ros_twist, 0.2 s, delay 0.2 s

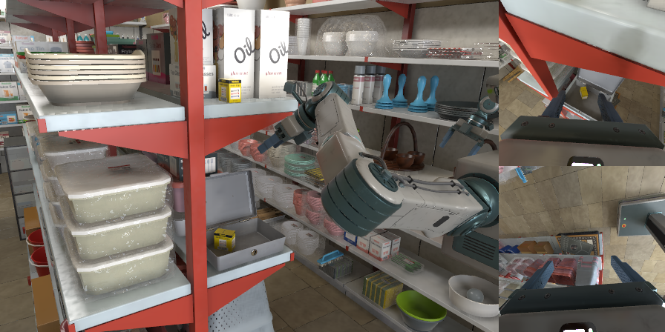R 443 -389 1312, 28 33 -90, -96 11 -26, 110. L 444 504 1441, 69 33 -64, 43 -90 0, 62. Camera -363 1070 1682, 81 -51 -29, -53 -85 2

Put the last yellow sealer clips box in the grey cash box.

right_twist: {linear: {x: 0.000, y: 0.000, z: 0.000}, angular: {x: 0.00, y: 0.00, z: 0.00}}
right_gripper: {position: 0.110}
left_twist: {linear: {x: 0.007, y: 0.084, z: 0.217}, angular: {x: 0.00, y: -0.02, z: -0.55}}
left_gripper: {position: 0.062}
